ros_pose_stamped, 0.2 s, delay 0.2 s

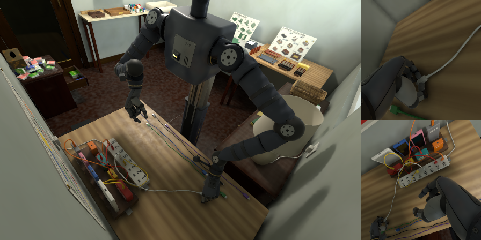R 393 43 280, -6 80 -59, 57 -46 -68, 15, tips 15 26 125, 15 68 125, 6 43 74, -10 40 66, -21 39 59. L 328 435 -4, 0 0 -100, -87 -49 0, 2, tips 18 -34 105, 18 -58 107, 6 -43 71, -10 -40 63, -21 -39 57. Base. Camera 708 497 856, -56 -42 -72, -69 71 12
right_pose: {position: {x: 0.3932, y: 0.0428, z: 0.2803}, orientation: {x: -0.848, y: -0.279, z: -0.106, w: 0.438}}
right_gripper: {position: 0.0149}
right_thumb: {thumb_x: 0.0149, thumb_y: 0.0256, thumb_z: 0.1246}
right_index: {index_x: 0.0152, index_y: 0.0677, index_z: 0.1252}
right_middle: {middle_x: 0.0064, middle_y: 0.0433, middle_z: 0.0742}
right_ring: {ring_x: -0.0100, ring_y: 0.0401, ring_z: 0.0658}
right_little: {little_x: -0.0213, little_y: 0.0388, little_z: 0.0594}
left_pose: {position: {x: 0.3279, y: 0.4349, z: -0.0045}, orientation: {x: 0.865, y: -0.503, z: 0.000, w: 0.000}}
left_gripper: {position: 0.0021}
left_thumb: {thumb_x: 0.0181, thumb_y: -0.0337, thumb_z: 0.1053}
left_index: {index_x: 0.0185, index_y: -0.0582, index_z: 0.1070}
left_middle: {middle_x: 0.0063, middle_y: -0.0434, middle_z: 0.0710}
left_ring: {ring_x: -0.0098, ring_y: -0.0401, ring_z: 0.0632}
left_little: {little_x: -0.0209, little_y: -0.0390, little_z: 0.0569}
base: {forward: 0.0000, left: 0.0000, turn_left: 0.000}

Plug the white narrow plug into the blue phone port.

right_gripper: {position: 0.0145}
right_thumb: {thumb_x: 0.0148, thumb_y: 0.0258, thumb_z: 0.1246}
right_index: {index_x: 0.0150, index_y: 0.0675, index_z: 0.1257}
right_middle: {middle_x: 0.0063, middle_y: 0.0437, middle_z: 0.0734}
right_ring: {ring_x: -0.0101, ring_y: 0.0400, ring_z: 0.0658}
right_little: {little_x: -0.0210, little_y: 0.0389, little_z: 0.0595}
left_pose: {position: {x: 0.3286, y: 0.4329, z: 0.0017}, orientation: {x: 0.865, y: -0.503, z: 0.000, w: 0.000}}
left_gripper: {position: 0.0000}
left_thumb: {thumb_x: 0.0180, thumb_y: -0.0395, thumb_z: 0.1035}
left_index: {index_x: 0.0195, index_y: -0.0520, index_z: 0.1051}
left_middle: {middle_x: 0.0063, middle_y: -0.0435, middle_z: 0.0658}
left_ring: {ring_x: -0.0096, ring_y: -0.0400, ring_z: 0.0582}
left_little: {little_x: -0.0206, little_y: -0.0391, little_z: 0.0530}
